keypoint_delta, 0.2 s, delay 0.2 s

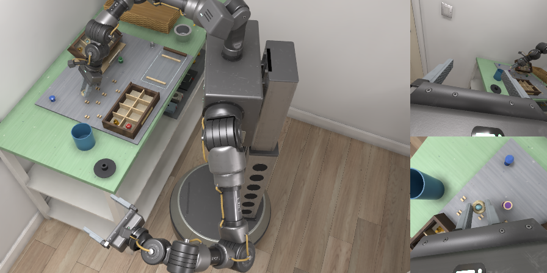R -449 1296 1098, -37 89 -25, -57 -1 82, 29. L -258 1116 473, -83 7 55, 54 -7 84, 110. Base. Camera 1401, 4 83 56, 100 -4 0

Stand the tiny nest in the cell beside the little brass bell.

R570500486531501490517501465 L500500500 B500500500
